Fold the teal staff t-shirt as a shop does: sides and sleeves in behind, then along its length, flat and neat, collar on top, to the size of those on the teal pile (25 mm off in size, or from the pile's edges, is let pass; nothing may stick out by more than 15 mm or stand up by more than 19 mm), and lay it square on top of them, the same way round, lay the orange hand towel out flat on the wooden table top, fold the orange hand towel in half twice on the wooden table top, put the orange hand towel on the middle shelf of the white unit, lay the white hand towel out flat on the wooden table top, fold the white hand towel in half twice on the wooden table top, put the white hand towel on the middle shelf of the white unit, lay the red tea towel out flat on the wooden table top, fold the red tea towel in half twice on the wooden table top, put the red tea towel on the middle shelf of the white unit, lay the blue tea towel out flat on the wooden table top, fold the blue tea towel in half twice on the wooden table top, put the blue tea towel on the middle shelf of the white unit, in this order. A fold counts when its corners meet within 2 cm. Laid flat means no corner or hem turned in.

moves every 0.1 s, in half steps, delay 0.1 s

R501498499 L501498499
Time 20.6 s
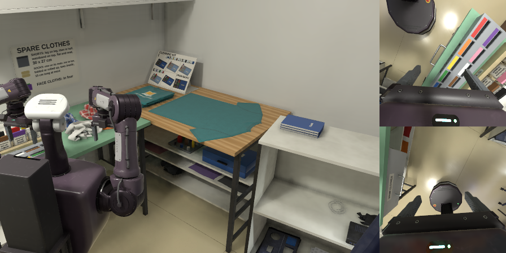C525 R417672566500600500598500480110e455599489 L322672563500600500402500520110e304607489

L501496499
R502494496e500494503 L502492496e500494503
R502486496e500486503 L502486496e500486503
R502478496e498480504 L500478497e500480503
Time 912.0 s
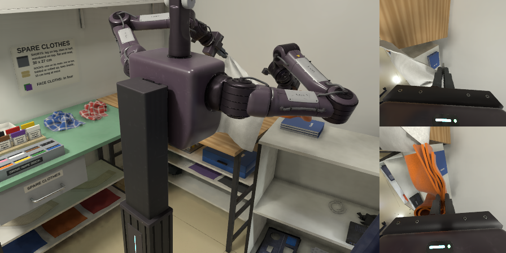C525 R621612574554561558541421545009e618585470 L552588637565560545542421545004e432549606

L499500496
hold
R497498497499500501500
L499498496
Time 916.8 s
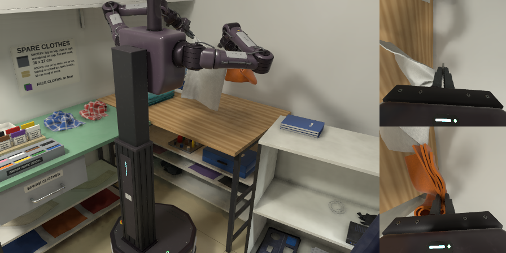C525 R585613703551561560539421547009e587585600 L513589763563561549539421547004e395549725

hold
hold
hold
hold
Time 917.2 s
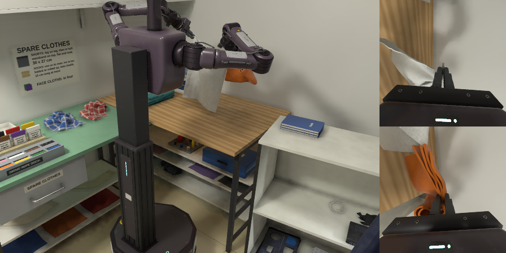C525 R585613703551562560539421547009e587585600 L513589763563561549539421547004e395549725

hold
hold
hold
hold
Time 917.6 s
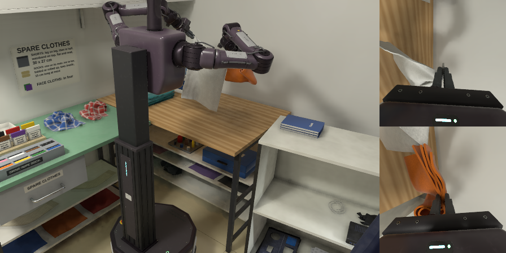C525 R585613703551562560539421547009e587585600 L513589763563561549539421547004e395549725

hold
hold
hold
hold
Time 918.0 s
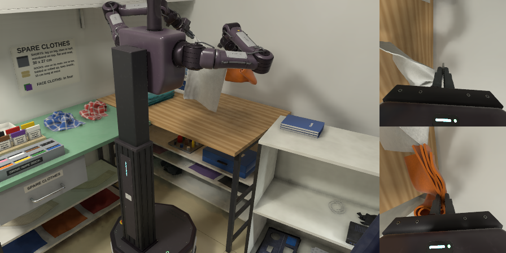C525 R585613703551562560539421547009e587585600 L513589763563561549539421547004e395549725

hold
hold
hold
hold
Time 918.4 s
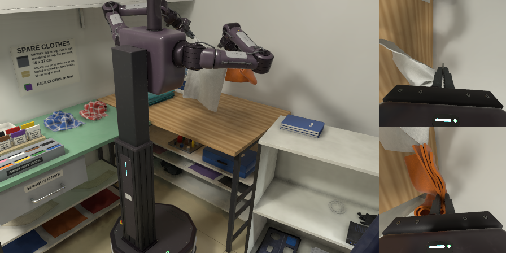C525 R585613703551562560539421547009e587585600 L513589763563561549539421547004e395549725

hold
hold
hold
hold
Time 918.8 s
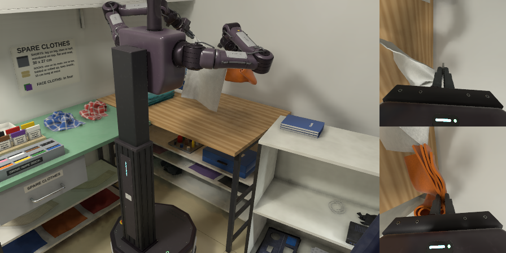C525 R585613703551562560539421547009e587585600 L513589763563561549539421547004e395549725

hold
hold
hold
hold
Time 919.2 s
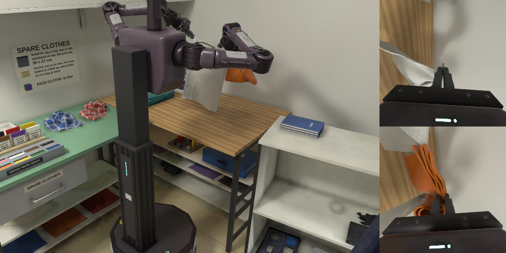C525 R585613703551562560539421547009e587585600 L513589763563561549539421547004e395549725

hold
hold
hold
hold
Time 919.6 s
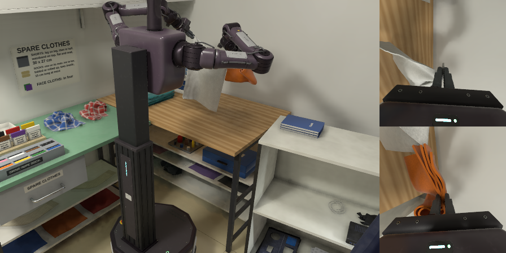C525 R585613703551562560539421547009e587585600 L513589763563561549539421547004e395549725

hold
hold
hold
hold
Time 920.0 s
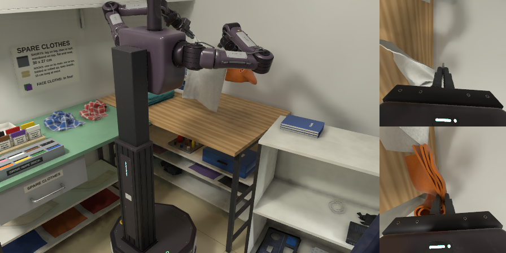C525 R585613703551562560539421547009e587585600 L513589763563561549539421547004e395549725

hold
hold
hold
R507500507e498490504 L508504509
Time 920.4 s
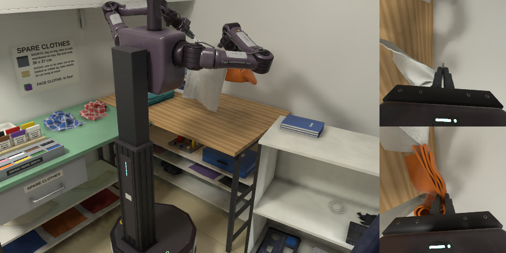C525 R585613703551562560539421547009e587585600 L513589763563561549539421547004e395549725

R516502521499500501500e499482508 L517508522
R526504533e504476510 L528514537499502499500
R536504540499500501500e499484517 L535520549
R538504543497500503500e497494524 L538520552499502499500
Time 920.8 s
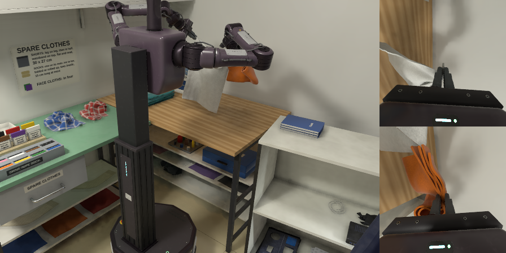C525 R592614711550563559540422548009e587581602 L520593772563561547540422548004e401548728

R537504545e497500530 L537520550
R536502543e497498530 L537518550499502499500
R536504543499500501500e494506535 L537520550
R536502543e493510538 L537516550
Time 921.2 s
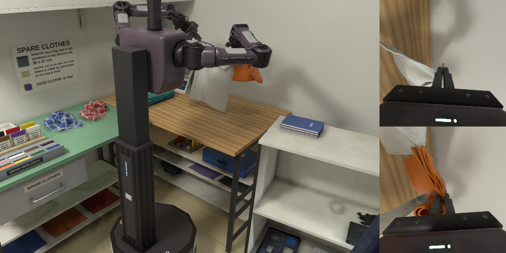C525 R600615722549564559541423549009e586581608 L529597784564562546540422548004e410548731

R536506543499500501500e492508539 L538518549499502499500
R538506543499500501500 L538520549
R537502545 L538516552
R536506543497500503500 L537520550499502499500
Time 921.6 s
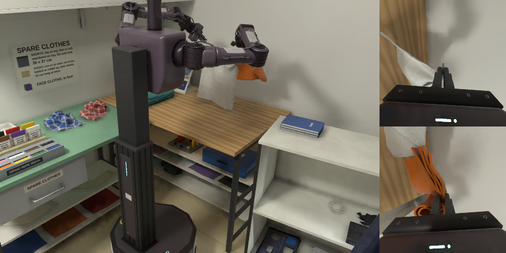C525 R608616731549565558541424550009e584582616 L537602795565562544541423549004e422550734

R537504542 L537518550
R536504543 L537520550499500499500
R534504542499500501500 L534518547499500499500
R528502531 L528514537
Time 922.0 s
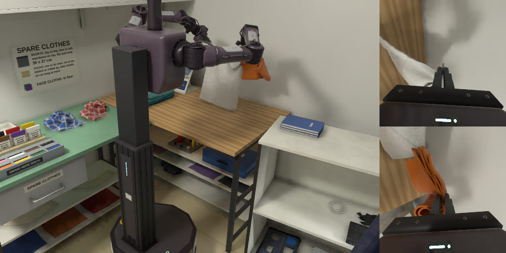C525 R618618743548567557543426551009e579581626 L546607808566563542541424550004e436555735

R519500521 L520508525
R507498507 L509502510501500499500
hold
hold
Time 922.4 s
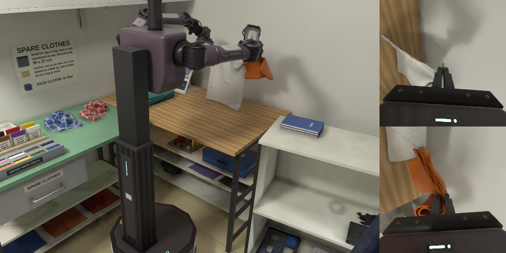C525 R619618745548567557542425551009e578580630 L549609811566562542541423549004e441558735

hold
L497498497
R499500499
hold
